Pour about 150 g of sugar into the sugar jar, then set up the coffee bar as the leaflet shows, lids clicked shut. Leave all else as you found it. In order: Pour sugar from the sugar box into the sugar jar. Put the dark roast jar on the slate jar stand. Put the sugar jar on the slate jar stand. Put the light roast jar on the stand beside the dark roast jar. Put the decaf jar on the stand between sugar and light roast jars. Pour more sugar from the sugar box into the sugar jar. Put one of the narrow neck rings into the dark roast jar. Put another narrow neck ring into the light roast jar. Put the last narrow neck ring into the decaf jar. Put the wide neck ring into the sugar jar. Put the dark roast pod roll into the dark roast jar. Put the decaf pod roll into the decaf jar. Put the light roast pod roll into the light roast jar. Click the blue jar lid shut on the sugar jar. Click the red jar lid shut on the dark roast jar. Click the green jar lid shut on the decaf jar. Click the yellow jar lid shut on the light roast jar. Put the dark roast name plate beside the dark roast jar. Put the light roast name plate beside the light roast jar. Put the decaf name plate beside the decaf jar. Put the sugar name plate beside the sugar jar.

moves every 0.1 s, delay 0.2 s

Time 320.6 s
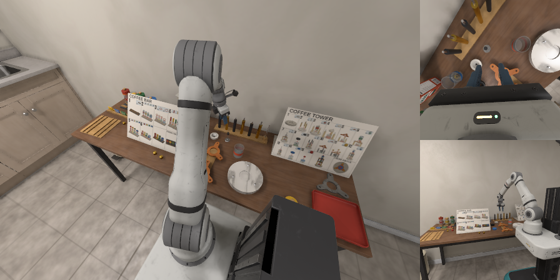C547 R524640416524597509535500406038e496533334 E434547

R532511457499512499500
R532512457499512499500
R532512457500513500500
R532512458500513500500
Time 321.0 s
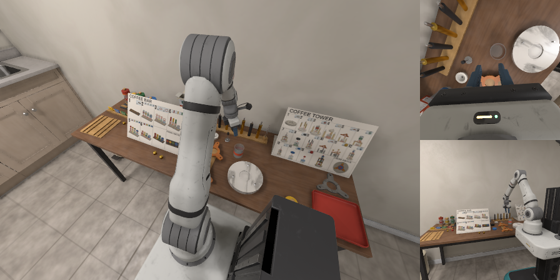C547 R538645397525597504516500401038e502530327 E434547

R532512458500513500500
R531512457499512500500
R531512457499512500500
R532512458500513499500
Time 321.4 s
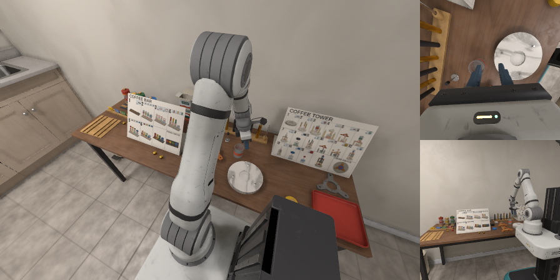C547 R552651379525597500497501400038e508528321 E434547

R532512457500513499500
R531512457499513500500
R531512458499513500500
R532512458500513500500
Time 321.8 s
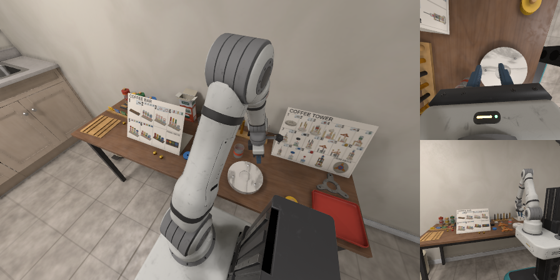C547 R566656360525597495478500402038e515528317 E434547

R532512457500512499500
R531512457499512499500
R531512458499513500500
R531512459500513500500
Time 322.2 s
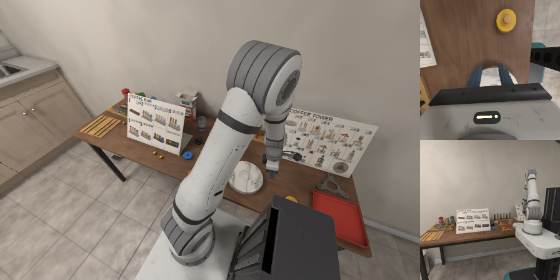C547 R578661344523597491462500407038e525530312 E434547

R529511462500511499500
R525509467499510499500
R519507476499507499500
R513505483500505500500
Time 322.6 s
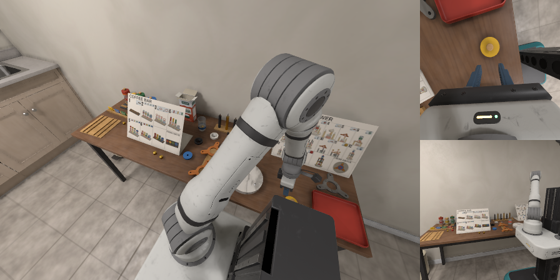C547 R592667324521597486444500417038e535534307 E434547

R507502491
hold
hold
hold
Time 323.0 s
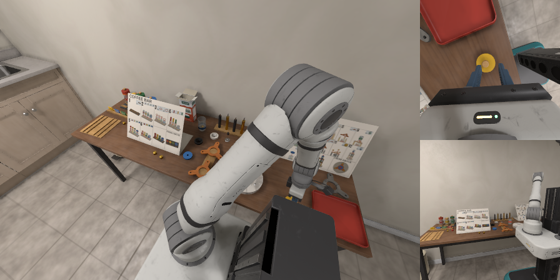C547 R599669316519597484437500422038e540536304 E434547

R503510505
R505520509
R505525508
R503523504
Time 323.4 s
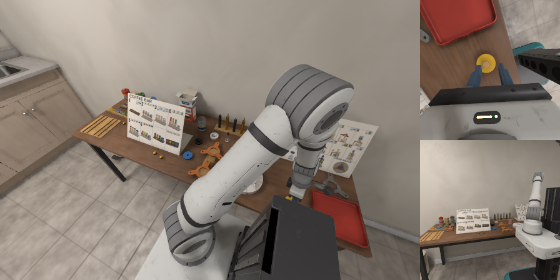C547 R599671317520597484438500422038e542537305 E434547

R501521502
R500517501
R500510501
hold
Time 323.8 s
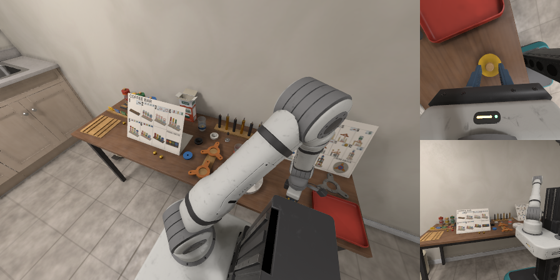C547 R601680319520597484438500422038e549544309 E434547

hold
R500499500500500500462
hold
hold
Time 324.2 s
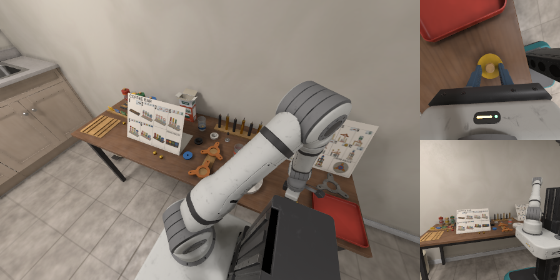C547 R601684319520597484438500422038e550545309 E434547

hold
hold
hold
hold
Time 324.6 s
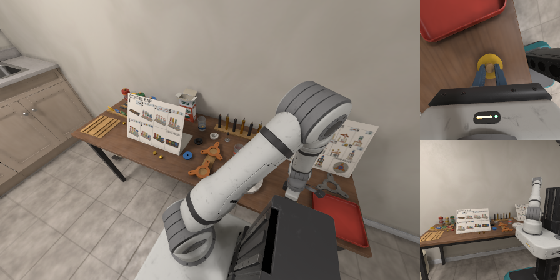C547 R601684319520597484438500422020e550545309 E434547

hold
R500488500
R500474500
R500460499
R500453499
R500453500
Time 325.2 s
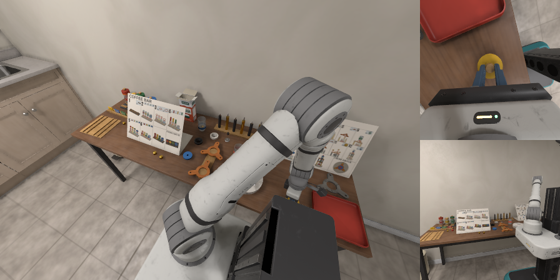C547 R601678319520597484438500422020e547542308 E434547

R500458500
R501468501
R501478500
R501489500
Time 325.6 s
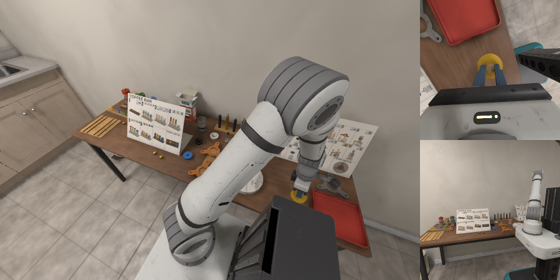C547 R601659319520597484438500422020e535532302 E434547

R500496500
hold
hold
hold
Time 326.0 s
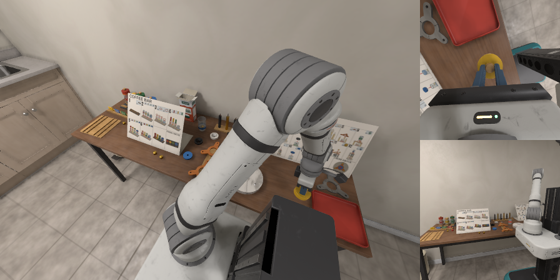C547 R601653319519597484438500422020e531530300 E434547

B502500500
B507500500
B513500500
B518500500
B523500500
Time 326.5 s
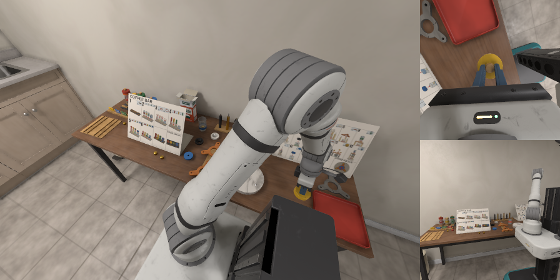C547 R601653319519597484438500422020e532530300 E434547

B529500500
B534500500
B538500500
B543500500
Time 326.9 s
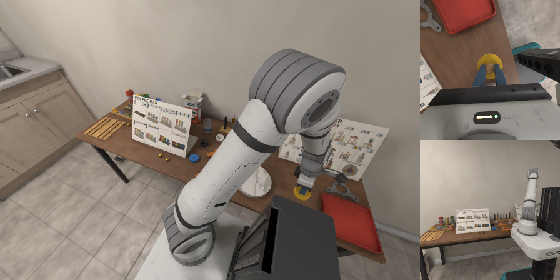C547 R601653319519597484438500422020e533530300 E434547

B547500500
B551500500
B554500500
B557500500
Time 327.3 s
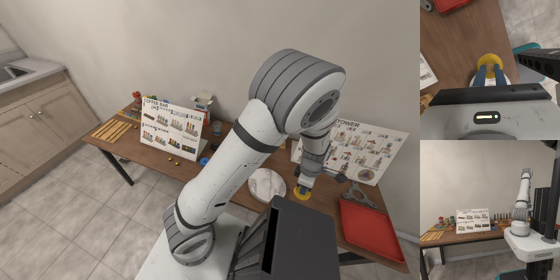C547 R601653319520597484438500422020e534530299 E434547

B560500500
B563500500
B565500500
B566500500
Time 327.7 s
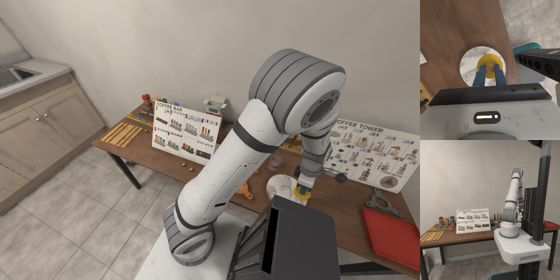C547 R601653319519597484438500422020e534530299 E434547

B567500500
B567500500
B567500500
B567500500
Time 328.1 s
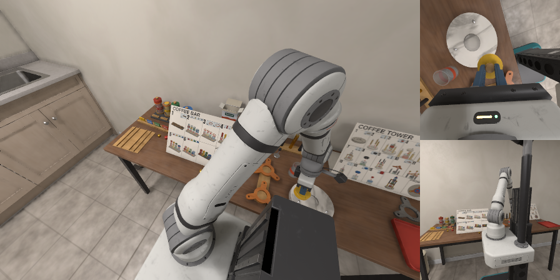C547 R601653319520597484438500422020e535530299 E434547

B566500500
B565500500
B563500500
B561500500
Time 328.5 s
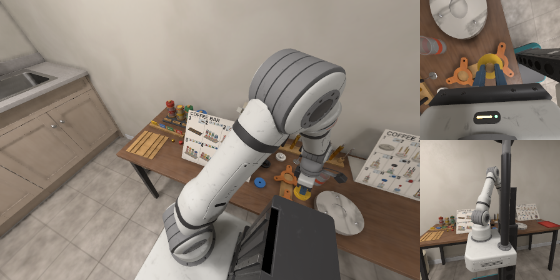C547 R601653319520597484438500422020e535530299 E434547

B558500500
B555500500
B552500500
B549500500
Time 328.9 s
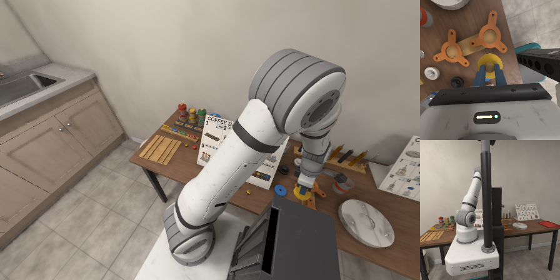C547 R601653319520597484438500422020e534530299 E434547

B544500500
B540500500
B535500500
B530500500
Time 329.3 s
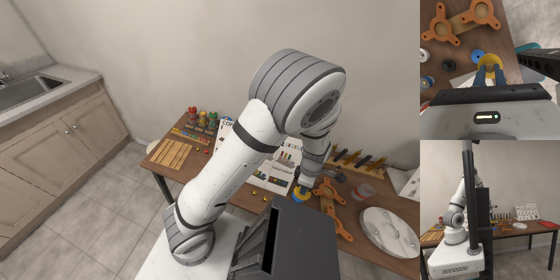C547 R601653319520597484438500422020e532530300 E434547

B525500500
B520500500
B515500500
B509500500
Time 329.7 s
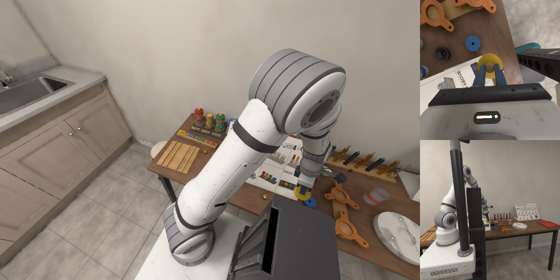C547 R601653319520597484438500422020e533530300 E434547

hold
hold
hold
hold
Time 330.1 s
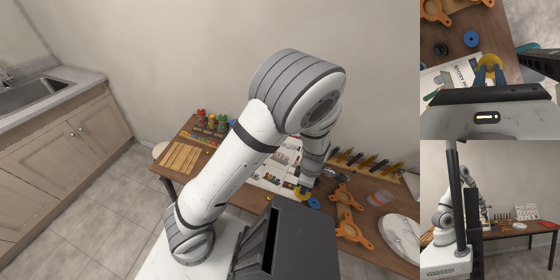C547 R601653319520597484438500422020e532530300 E434547

R500487500
R500472500
R500457500
R500449500
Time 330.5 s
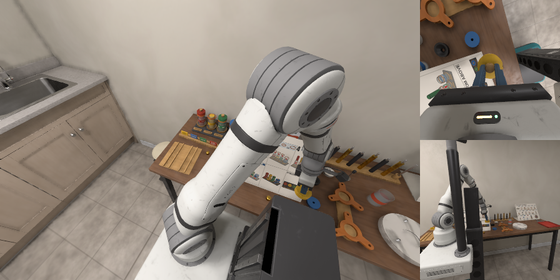C547 R601651319520597484438500422020e530529300 E434547

R500445501
R498445503500499500500
R494447511500497500500
R488452520500495500500
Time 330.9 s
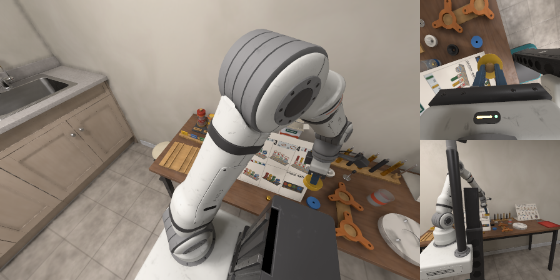C547 R601627319520597485438500422020e519523295 E434547

R480463532500492500500
R473476540499489500500
R470489545499488500500
R469497547500487501500
